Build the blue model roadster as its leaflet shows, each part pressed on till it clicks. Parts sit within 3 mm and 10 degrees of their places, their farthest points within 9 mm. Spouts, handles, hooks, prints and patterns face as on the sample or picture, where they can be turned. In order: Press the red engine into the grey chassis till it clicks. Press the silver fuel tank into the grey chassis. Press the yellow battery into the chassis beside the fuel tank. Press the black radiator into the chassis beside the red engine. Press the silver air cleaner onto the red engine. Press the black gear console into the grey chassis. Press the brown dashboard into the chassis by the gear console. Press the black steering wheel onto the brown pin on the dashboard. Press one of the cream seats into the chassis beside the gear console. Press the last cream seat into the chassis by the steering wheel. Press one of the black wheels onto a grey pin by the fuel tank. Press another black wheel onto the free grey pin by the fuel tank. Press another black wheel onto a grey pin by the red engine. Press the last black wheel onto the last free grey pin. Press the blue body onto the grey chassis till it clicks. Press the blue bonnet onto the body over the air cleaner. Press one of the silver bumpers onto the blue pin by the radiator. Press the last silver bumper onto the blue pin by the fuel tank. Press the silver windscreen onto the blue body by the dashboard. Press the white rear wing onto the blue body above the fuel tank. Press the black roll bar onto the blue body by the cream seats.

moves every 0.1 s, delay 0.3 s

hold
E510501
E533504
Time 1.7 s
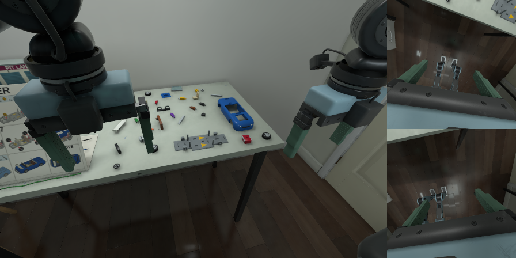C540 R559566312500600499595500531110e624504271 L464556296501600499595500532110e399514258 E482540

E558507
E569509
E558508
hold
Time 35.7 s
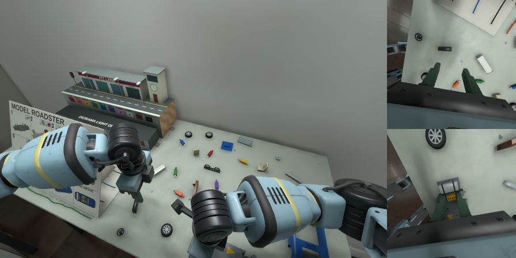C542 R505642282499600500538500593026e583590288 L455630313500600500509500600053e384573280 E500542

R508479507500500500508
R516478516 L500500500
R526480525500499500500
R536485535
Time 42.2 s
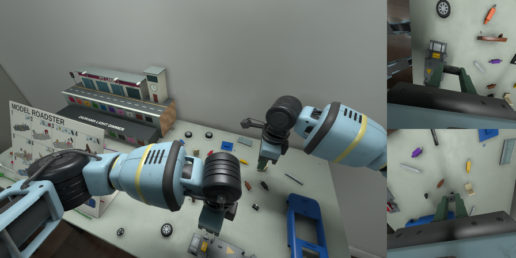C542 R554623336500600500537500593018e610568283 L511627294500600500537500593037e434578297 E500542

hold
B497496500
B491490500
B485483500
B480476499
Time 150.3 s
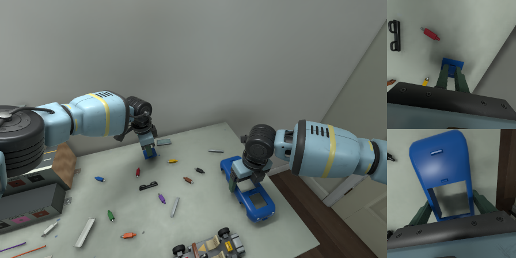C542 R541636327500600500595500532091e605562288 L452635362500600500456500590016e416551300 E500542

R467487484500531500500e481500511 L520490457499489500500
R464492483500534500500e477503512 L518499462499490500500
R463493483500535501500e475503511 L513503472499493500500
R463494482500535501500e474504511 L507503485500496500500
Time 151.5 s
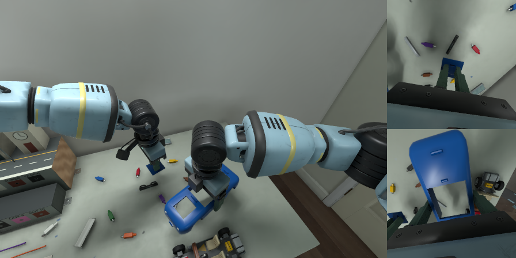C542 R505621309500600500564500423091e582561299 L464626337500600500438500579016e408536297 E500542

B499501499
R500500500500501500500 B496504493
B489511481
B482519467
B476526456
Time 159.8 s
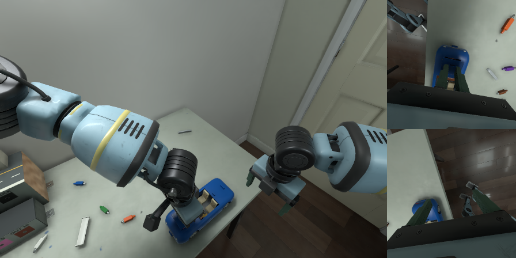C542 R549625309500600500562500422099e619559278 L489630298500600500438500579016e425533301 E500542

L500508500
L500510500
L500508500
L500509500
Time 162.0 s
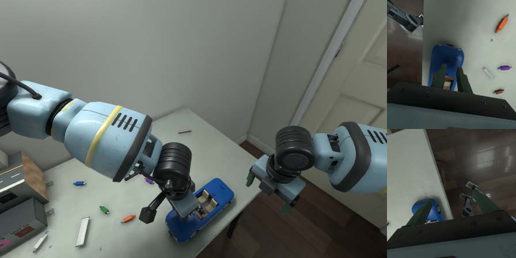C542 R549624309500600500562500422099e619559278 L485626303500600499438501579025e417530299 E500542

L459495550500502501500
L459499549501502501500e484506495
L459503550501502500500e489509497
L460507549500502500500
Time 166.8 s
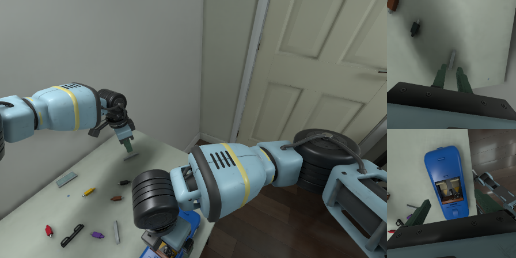C542 R481626282500600500586500449106e556567300 L432632364500600500443500583025e406549297 E500542

hold
R499505500 L500507500
R499512501 L499514500501500500500
R499519501 L498521500
R499523501499501500500 L498524500
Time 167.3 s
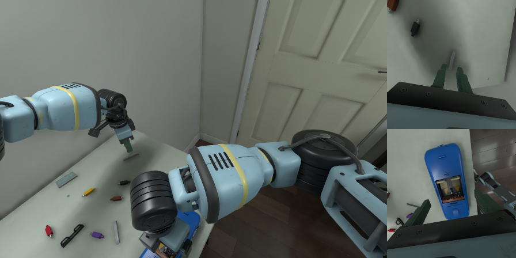C542 R481626282500600500586500449106e556567300 L432633364500600500443500582025e406549297 E500542

R499524500 L499523500
R500523500 L499517500
R500518500 L500509500501499500500
R500513500
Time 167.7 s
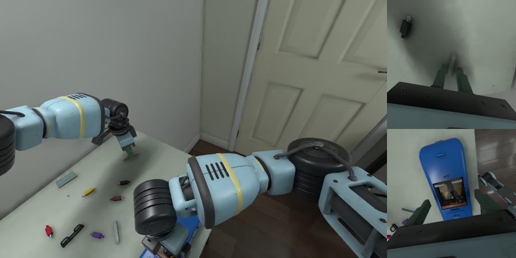C542 R480636282500600499585500448106e556573298 L431643363500600501444500583025e408556297 E500542

R500507500 L500500500500500500500
Re499497500
hold
R500499500500500500460 L500499500500500500475
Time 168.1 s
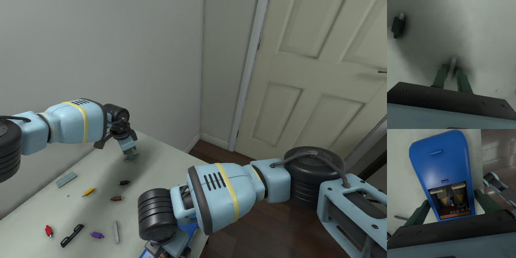C542 R480642282500600499585500448106e556576297 L431646364500600501443499582025e408557297 E500542

R500500500500500500460
R500500500500500500460
R500500500500500500490
R500500500500500500490
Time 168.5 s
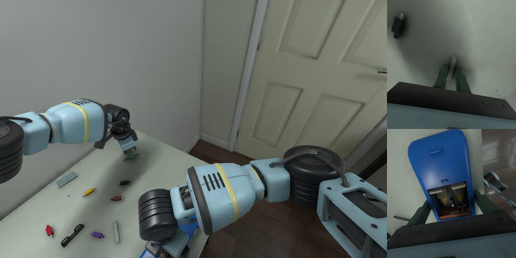C542 R480643283500600499585500448091e556576298 L431646364500600501443499582009e408557297 E500542

R500500500500500500490
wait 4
R500496501 L500496499
R501490501 L501491498500499499500
R502478505500503503500 L505480495499495496500
R503470511500507505500 L511471491498492493500
R507464521498512509500 L518461485498487489500
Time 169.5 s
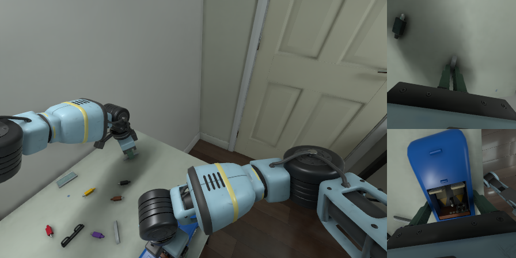C542 R481642283500600499585500448091e556575298 L431644363500600501443499582009e407556297 E500542

R511465528497516513500 L523455479497482485500
R514471537496521516500e548495497 L527450477495479483500e470474485
R515477543494524518500e549501492 L529449475493479481500e473477484
R516481546492525520500e547507486 L530449475491479481500
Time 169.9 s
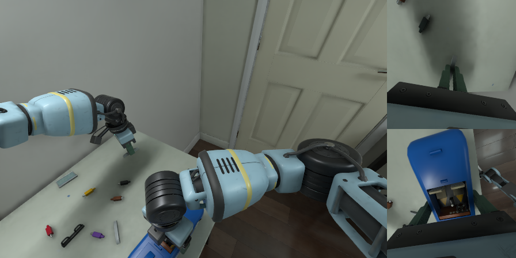C542 R482631288492600498579505439091e563572299 L436633360510599500433507574009e400549295 E500542

R517483547491525520500e542510483 L529448475490479481500
R517484547489524520500e535510484 L529448474489479481500
R517484546487523520500e527510485 L529449474488480481500
R516485544487521519500e519510487 L528454477488483482500
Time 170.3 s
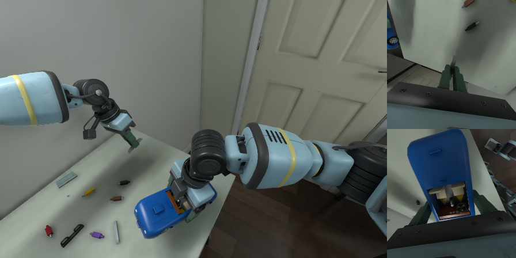C542 R488620306465593497550516415091e584572295 L448611349537593499419532548009e388539287 E500542

R514486539489518517500e513509490 L527461480489485484500
R509491526492512511500e506506494 L524477485491489488500
R505494513496506506500 L522490491494493492500
R502497505499502502500 L519503496497497496500
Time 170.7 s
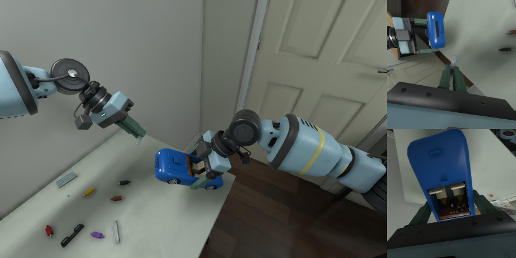C542 R497613329435576498509505401091e598578288 L462587338563578500423563512009e378533279 E500542

L516512498499499499500
L511510500
L506506500
hold
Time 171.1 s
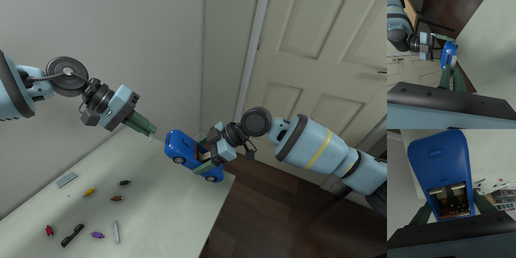C542 R499612334429571500500500400091e598578287 L472584334571571500429571500009e380534280 E500542

hold
hold
hold
hold
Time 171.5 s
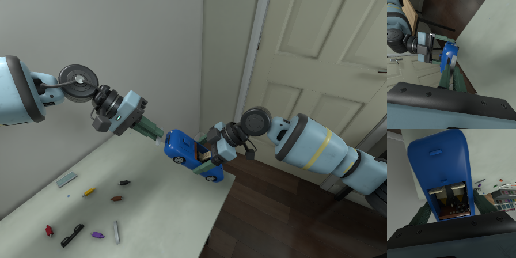C542 R499611334429571500500500400091e598578287 L474586334571571500429571500009e381535281 E500542

L502502499500499499500
L504504499501499499500
L506506499501499500500
L507507500501499500500
R498497500500500501500 L507508500
R496496499500500502500 L507508500
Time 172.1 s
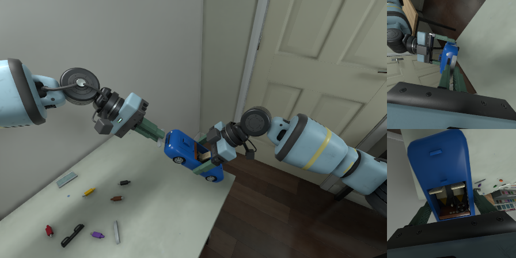C542 R499611334430571500500500400091e598578287 L475588334571570502430571500009e381535281 E500542

R495494499500500502500 L507507500
R493490499500500503500 L508507499
R492490499
R491490499
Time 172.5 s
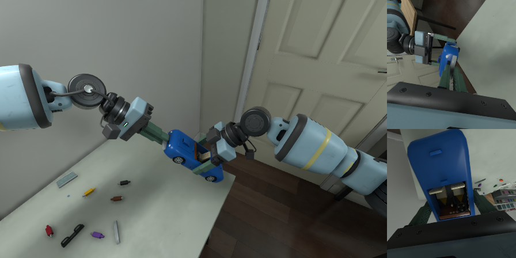C542 R499612334429571500500500400091e598579287 L478590334571570503429571500009e383536283 E500542

L507507498
hold
R492491499 L507506498
R495494499501499502500 L504503498
R499498499501499501500 L501501498500500500510
R500499499500500501500 L500500499500500500509
hold
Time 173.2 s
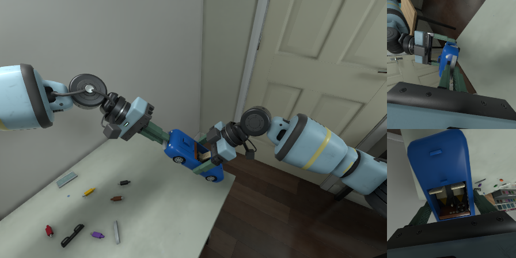C542 R499611334429571500500500400091e598578287 L478590334571570503429571500009e382536283 E500542

R501499500500500500500
hold
hold
hold
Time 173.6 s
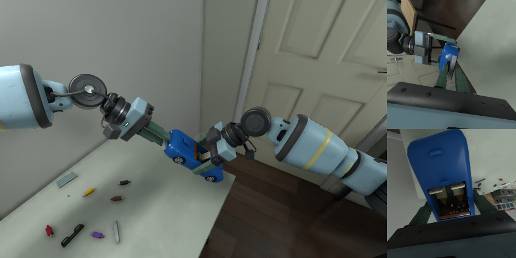C542 R499611334429570500500500400091e598579287 L478590334571571503429571500018e382536283 E500542

L497497499
L494494499
L489491499
L484492499
L482502498499499502500
L482516497498498503500
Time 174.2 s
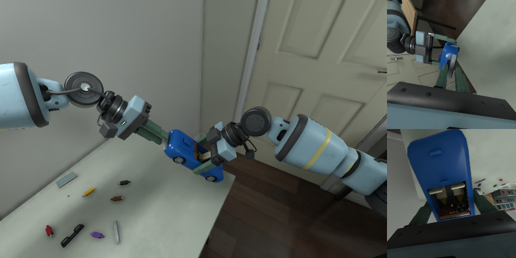C542 R499611334429571500500500400091e598579287 L475588334571570503429571500018e381535281 E500542

L484532493498498506500
L483544488497496509500e496503497
L481546479496494513500e497494496
L477543471495492517500e499486496
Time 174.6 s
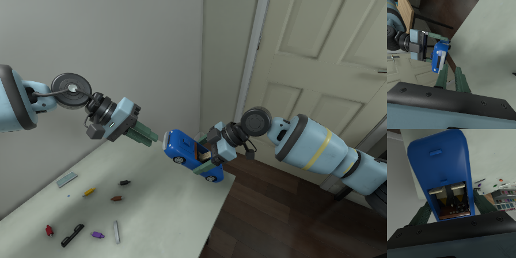C542 R499612334429571500500500400091e598579287 L467595332567574503426567497018e377537278 E500542

L473538464494490520500e498489495
L470537458493488523500e491502492
L468534457494487524500e492512494
L468533458496487524500e493516496
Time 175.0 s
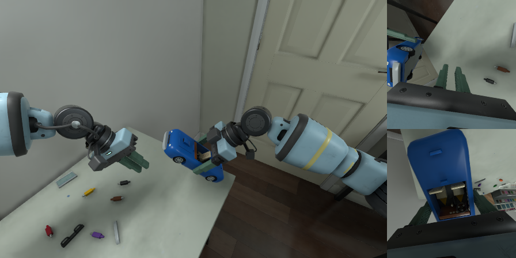C542 R499611334429571500500500400091e598579287 L458614319547588503413547483018e376533276 E500542

L471530460497487522500e498516500
L475525465498489519500e500516502
L483517476498492514500e501515503
L491508488499496507500e501507502
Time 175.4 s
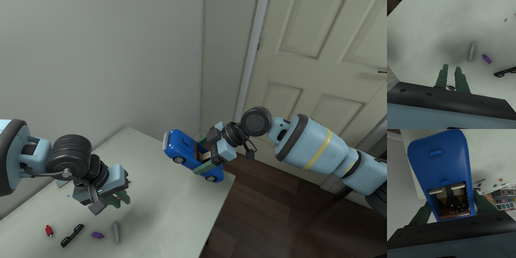C542 R499611334429571500500500400091e598579287 L444628300514599501408513463018e373539274 E500542

L497503495500499503500
hold
hold
hold
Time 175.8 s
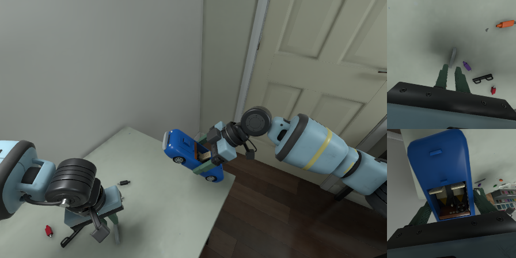C542 R499611334429571500500500400091e598579287 L439632293500600500410500456018e373543275 E500542

hold
L501505499499499500507
L502511497
L502517496
L502520497
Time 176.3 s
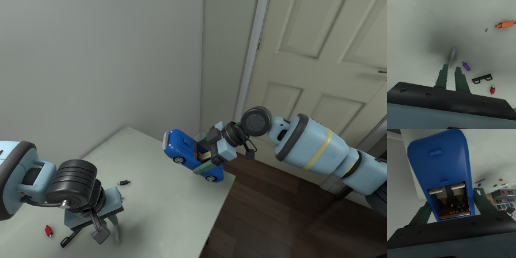C542 R499611334429571500500500400091e598578287 L439633293500600500410500456018e373543275 E500542

L502520497
L501517498e500518499
L500512500
L500508500
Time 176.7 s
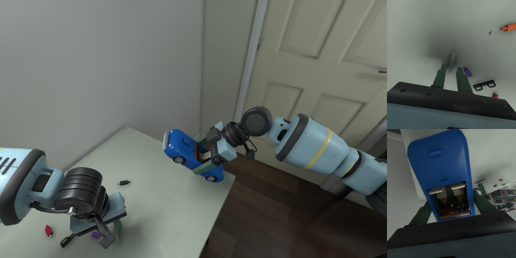C542 R499611334429571500500500400091e598578287 L440640292500600499410499456025e375548277 E500542

hold
hold
L500499500500500500475
hold
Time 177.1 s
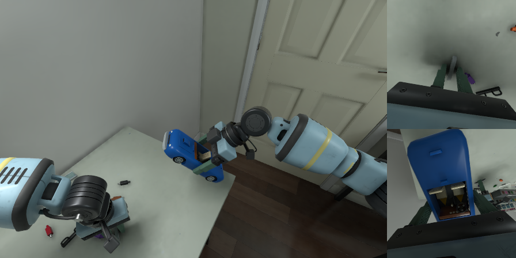C542 R499611334429571500500500400091e598579287 L441645291500600499410499456025e375553277 E500542

hold
hold
hold
hold
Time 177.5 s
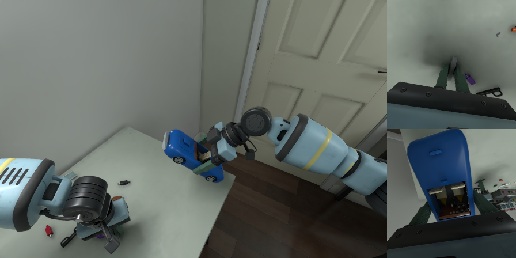C542 R499611334429571500500500400091e598579287 L441645291500600499410499456010e375553277 E500542

R499499498503498500500
R498499496507494500500
R497499493512490499500
R496499491517486499500
R494499488522481499500
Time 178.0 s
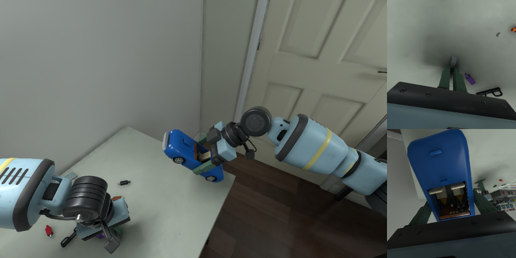C542 R498611333429571500503503400091e598579287 L441645291500600499410499456009e375553277 E500542

R493499486524479499500e504499498
R493499486525478498500e504497499
R494499486526478498500e503498499
R494500486525478498500
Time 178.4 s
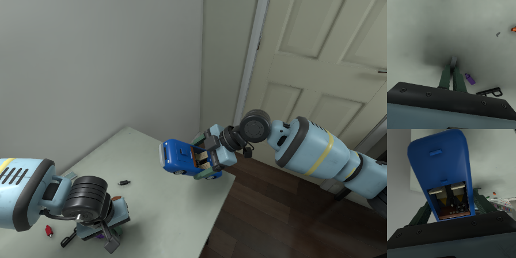C542 R496611329430571504527531409091e600579286 L441645291500600499410499456009e375553277 E500542

R493499486525478497500 L500500500
R493499486525478496500
R493498486525478496500
R494499486525478496500 L500496500
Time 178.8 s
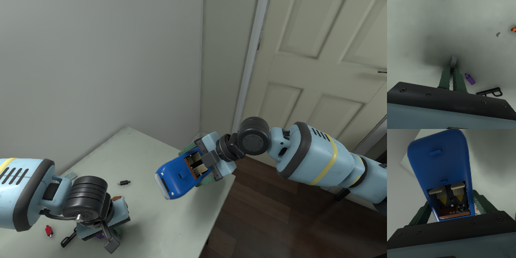C542 R493612323431572508555560441091e601579286 L441645291500600499410499456009e375553277 E500542

R494499486525478496500e501494502 L500489501500501499500
R494499486524478496500e500493503 L502478504499504495500
R493499486525478495500e499494503 L504467507498509492500
R493499486525478494500e498494504 L507455510497514487500
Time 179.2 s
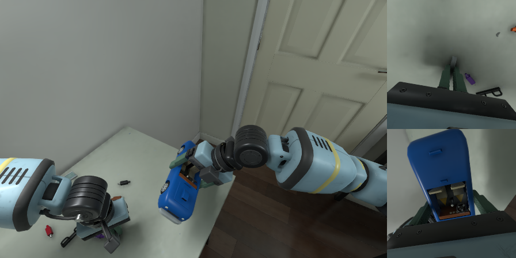C542 R490611317432572513571569490091e601577286 L441644292500600499410500456009e374552276 E500542

R493499485524478494500e497493504 L509446514497518482500
R494499486524478494500e497493504 L510442517497521479500
R494499486525478494500e496492505 L511440518499523477500
R493500486524478493500e494492506 L511440518500522476500
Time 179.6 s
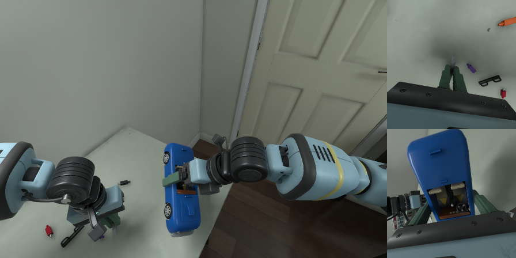C542 R487611311432572516572560535091e600575287 L442630295512599496406510467009e370545271 E500542

R493499486524478493500e493491507 L511439518502521475500
R494498488523480493500e493490507 L512444516503520476500
R495500489519483494500e493492506 L512452513503517479500
R496498492513488496500 L514467509503513484500
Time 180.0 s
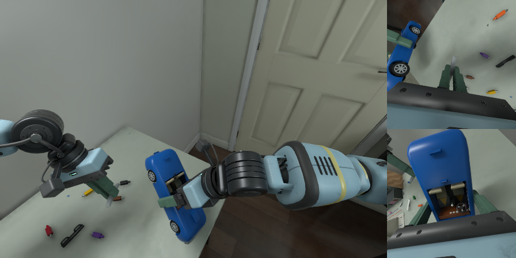C542 R484611304433571521554528579091e598571290 L448601304546588485411546501009e364540263 E500542

R499499496507494498500 L515486504502508489500
L516502499501504494500
L515511496
R500499499500500500500 L511510496
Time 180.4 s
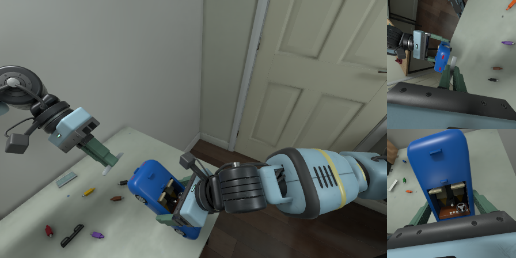C542 R482611300434571524535502593091e595568292 L453583309564573477430568522009e366540266 E500542

L505506498500500500500
R500499500 L502503499
hold
hold
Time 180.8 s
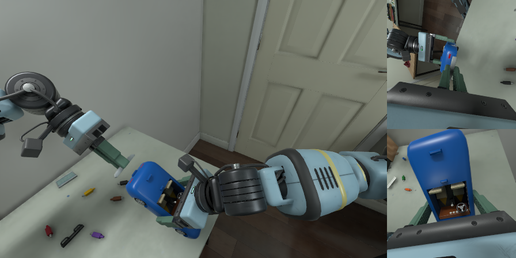C542 R482611300434571524534500594091e595568292 L458586308566571476433571524009e367542268 E500542

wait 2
L501501499
L503504497501500499500
L506506496
L506507497
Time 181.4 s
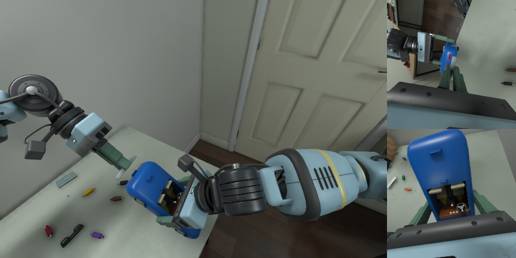C542 R482611300434571524535500594091e595568292 L459586308566571476433571524009e368542268 E500542

R499497500501500501500 L507507497500499500500
R497496501 L508508497
R496494501500500502500 L507507497
R494491502501500503500 L507507497
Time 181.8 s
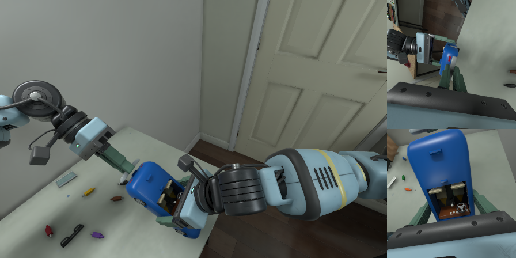C542 R482611300434571524535500594091e595568292 L461589307567570477434571525009e368543268 E500542

R493490502
L506507496
hold
hold
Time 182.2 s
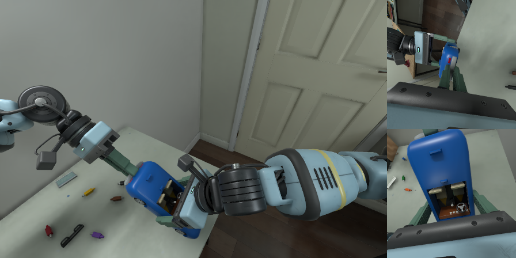C542 R482611300434571524535501594091e595568292 L462590307567571478434571524009e368544269 E500542

R497495500501499502500 L503503497
R500498499501499501500 L501500498500500500510
R501499499 L500500499500500500509
hold
hold
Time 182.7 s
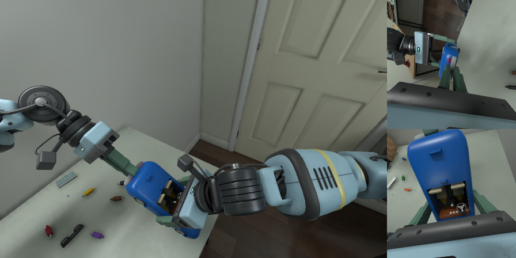C542 R482611300434571524535500594091e595568292 L462590306567570478434571524009e368544268 E500542

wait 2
L499499500
L497496501
L494493503
L488490505501502501500
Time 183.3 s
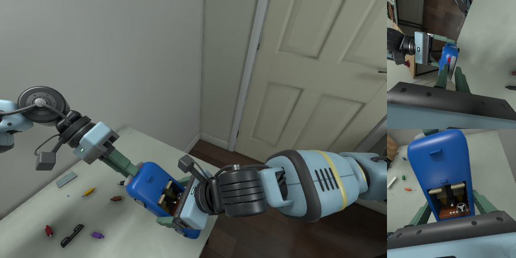C542 R482611300433571524534500594091e596569292 L462590306567570477434571524018e368544268 E500542

R500499500500500499500 L481490506503504502540
R500502499501497497500 L474496508508508503540
R499505496503494495500 L467504511513512504540
R499509493505489490500 L463514513517518506540e496499494
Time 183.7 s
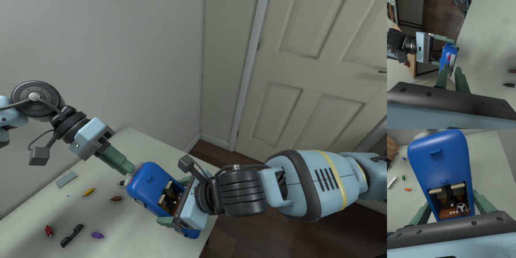C542 R482611300434571524534500594091e595568292 L458587308566571477434570526018e367543267 E500542

R499512490508484485500 L461524514521522508527e497500495
R499516489509479481500 L460528514522525510500
R498519487509476479500 L459529513521526511500
R499520486509474479500 L459528514519527511500
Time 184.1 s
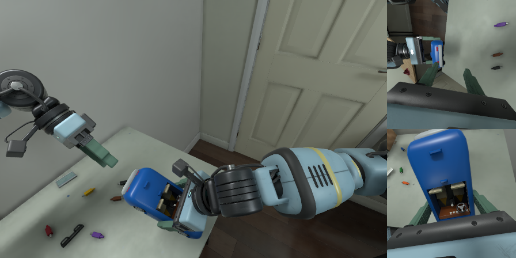C542 R482615298440577520521491597091e590563296 L443590313556581480438556555075e365543264 E500542

R499519486507473480500e461477510 L459528515518528511500
R499518487505472480500 L460528514516529512500
R499518486504471480500 L459528514515530513500
R500518486502471482500 L459527515513530514500e499502498
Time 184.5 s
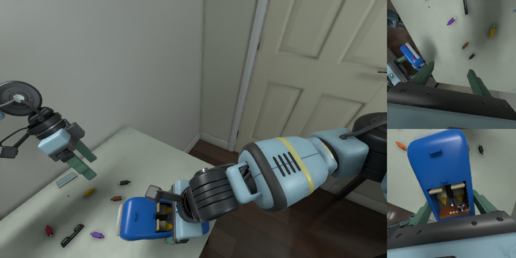C542 R481624292460591513478477595091e574553301 L425603319536593489462526589080e363545262 E500542

R499518487500472483500 L459527514511530514500e500502500
R499517489499475485500 L460526515509531515500e500504500
R500517490499480488500 L459527514508531516500e500506500
R500515494499487492500 L460525515507530516500e500505500
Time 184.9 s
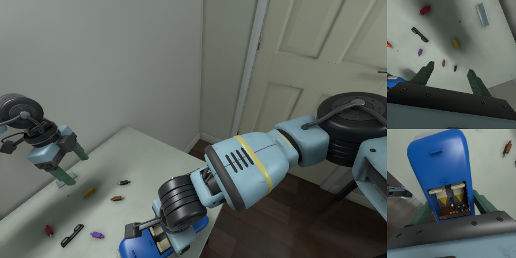C542 R481632286484599504434486574091e557549303 L407616325513599498503502600080e363547261 E500542

R500513497499492496500 L463524513506528516500
R500510499 L473517510504520512500
R500507500500499499512 L485509506502511507500
L494504502501505503500
